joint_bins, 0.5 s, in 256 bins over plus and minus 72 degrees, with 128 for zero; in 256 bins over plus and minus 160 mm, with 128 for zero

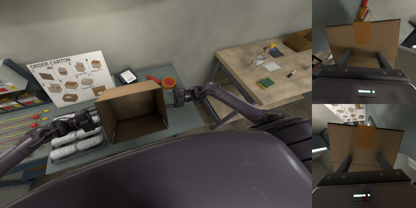R joints 3 53 -23 93 -52 46 134, 421 -148 184, 15 99 -7, -48 1 -88, 80. L joints 23 66 -57 93 -22 56 151, 428 156 184, 11 -99 -8, 48 -1 88, 80. Torso joints 871. Base. Head -17 60. Camera 118 -20 715, 47 -15 -87, -30 -95 0

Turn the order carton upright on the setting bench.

138 122 122 114 110 118 173 185 119 114 147 117 91 115 162 185 128 128 128 128 128 128
